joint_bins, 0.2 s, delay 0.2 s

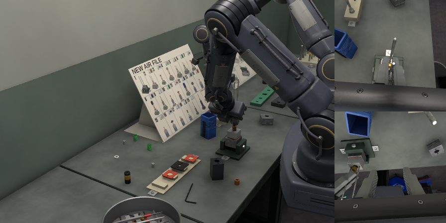R joints 12 39 11 86 -20 85 21, 425 -247 183, -47 9 -88, -18 -98 0, 47. L joints -16 51 11 111 40 22 66, 363 -117 123, -12 -65 -75, -98 18 0, 5. Torso joints 541. Base. Camera 77 1126 721, 36 -84 -41, -92 -39 -2

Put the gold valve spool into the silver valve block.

128 128 128 128 128 128 128 109 131 133 130 128 129 124 124 0 128 128 128 128
